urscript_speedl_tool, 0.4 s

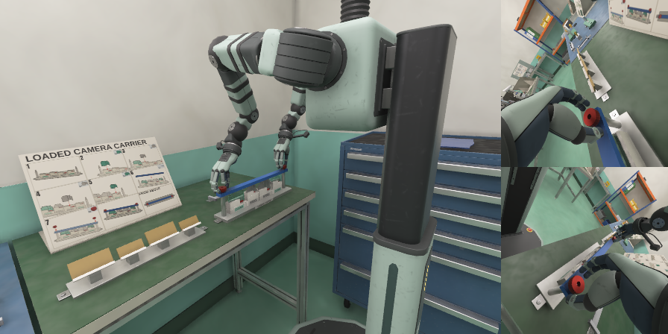R 132 273 1055, 0 100 0, -52 0 -86, 43, tips 12 12 104, 20 67 105, 5 67 106, -8 34 55. L -106 276 791, 0 100 -2, 49 1 87, 42, tips 13 -11 105, 19 -66 105, 6 -67 105, -9 -34 55. Base. Camera 391, -1 25 97, 100 4 0

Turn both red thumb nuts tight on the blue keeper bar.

speedl(in_tool([0.002, -0.001, 0.002, 0.00, 0.00, -2.01]), a=5) # right
rq_move(119) # right
set_thumb([0.000, 0.000, 0.000]) # right
set_index([0.000, 0.000, 0.000]) # right
set_middle([0.000, 0.000, 0.000]) # right
set_ring([0.000, 0.000, 0.000]) # right
speedl(in_tool([0.001, 0.003, -0.001, -0.02, 0.01, -1.99]), a=5) # left
rq_move(121) # left
set_thumb([0.000, 0.000, 0.000]) # left
set_index([0.000, 0.000, 0.000]) # left
set_middle([0.000, 0.000, 0.000]) # left
set_ring([0.000, 0.000, 0.000]) # left
set_base([0.000, 0.000, 0.000])
